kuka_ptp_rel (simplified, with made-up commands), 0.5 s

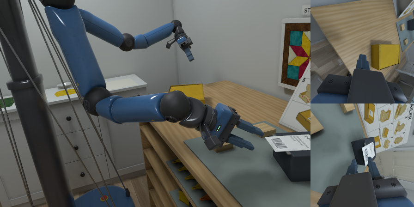R joints 59 12 91 43 -58 -137, 487 -641 100, 83 -26 -49, 46 -20 87, 34. L joints 6 48 58 37 -100 -32, 711 149 179, 11 -59 -80, -59 -69 42, 0. Torso joints 700. Base. Camera 101 -1099 419, 27 90 -33, 94 -32 -10

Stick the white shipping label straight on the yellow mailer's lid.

R: PTP_REL {A1 -2.69, A2 4.81, A3 -8.78, A4 0.04, A5 4.73, A6 -0.95}
R: GRIP(27.2)
L: PTP_REL {A1 0.06, A2 -0.09, A3 0.21, A4 0.05, A5 -0.11, A6 0.02}
